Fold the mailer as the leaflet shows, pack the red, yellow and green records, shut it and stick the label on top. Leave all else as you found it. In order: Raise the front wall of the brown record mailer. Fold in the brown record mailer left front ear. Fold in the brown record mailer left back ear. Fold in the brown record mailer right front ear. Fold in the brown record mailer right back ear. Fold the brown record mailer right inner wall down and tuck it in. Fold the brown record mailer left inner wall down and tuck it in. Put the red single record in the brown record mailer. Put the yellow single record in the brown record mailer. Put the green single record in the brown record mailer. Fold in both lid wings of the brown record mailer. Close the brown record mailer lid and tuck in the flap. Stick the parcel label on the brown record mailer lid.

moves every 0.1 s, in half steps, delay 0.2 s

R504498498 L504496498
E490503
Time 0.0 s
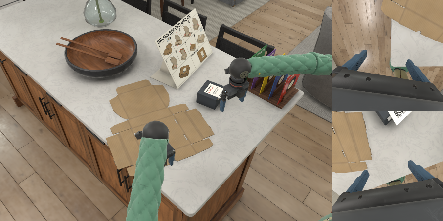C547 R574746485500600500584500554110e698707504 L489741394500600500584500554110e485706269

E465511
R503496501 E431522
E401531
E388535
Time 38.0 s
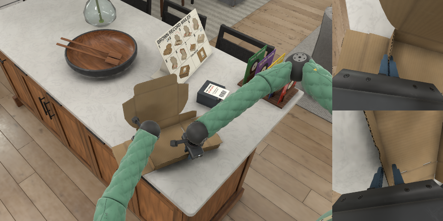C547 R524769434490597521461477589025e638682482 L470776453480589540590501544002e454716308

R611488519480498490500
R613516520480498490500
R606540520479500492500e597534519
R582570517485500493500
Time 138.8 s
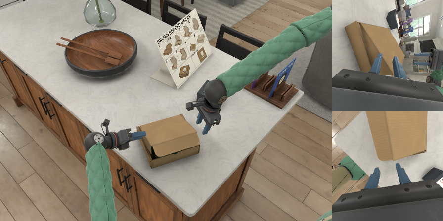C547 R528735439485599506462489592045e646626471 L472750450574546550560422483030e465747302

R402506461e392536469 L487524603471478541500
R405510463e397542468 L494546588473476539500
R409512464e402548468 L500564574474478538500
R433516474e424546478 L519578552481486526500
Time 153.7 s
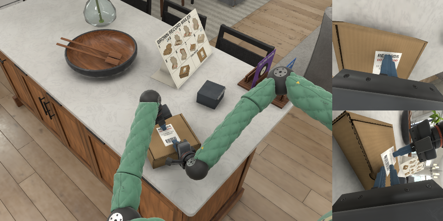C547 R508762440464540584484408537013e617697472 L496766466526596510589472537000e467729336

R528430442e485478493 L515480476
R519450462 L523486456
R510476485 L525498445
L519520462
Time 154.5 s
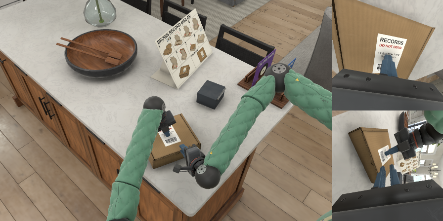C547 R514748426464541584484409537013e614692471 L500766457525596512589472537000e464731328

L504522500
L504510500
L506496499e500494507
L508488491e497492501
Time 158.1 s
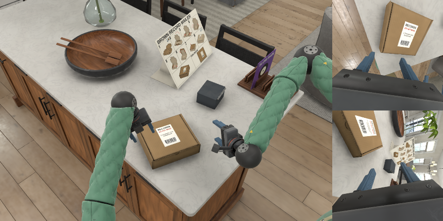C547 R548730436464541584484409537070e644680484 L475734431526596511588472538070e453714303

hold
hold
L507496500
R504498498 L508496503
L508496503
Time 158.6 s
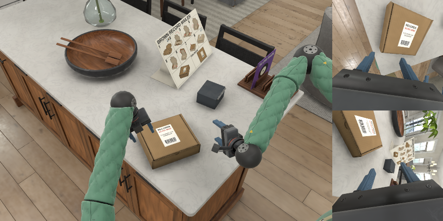C547 R548730435464541584484409537070e644680484 L475734431526596511588472538070e453714303

hold
hold
hold
hold
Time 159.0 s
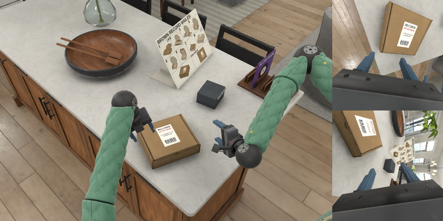C547 R548730435464541584484409537070e644680484 L476734431526596511588472538070e453714304

hold
hold
hold
hold
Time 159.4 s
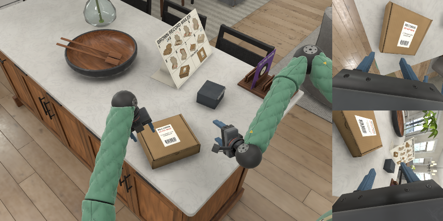C547 R548730435464541584484409537070e644680484 L476734431526596511588472538070e453714304

hold
hold
hold
hold
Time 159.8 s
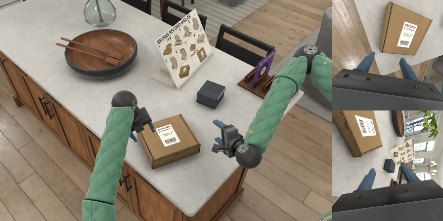C547 R548730435464541584484409537070e644680484 L476734431526596511588472538070e453714304

done
